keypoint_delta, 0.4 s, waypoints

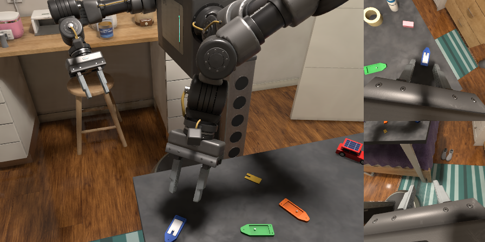R -263 498 836, 40 71 -59, -83 -1 -56, 46. L 6 506 445, -21 86 -46, -90 1 44, 46. Camera 596, 0 59 81, 100 0 0

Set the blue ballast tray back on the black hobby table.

R500500500500500500499500500 L513461508500500500500500500
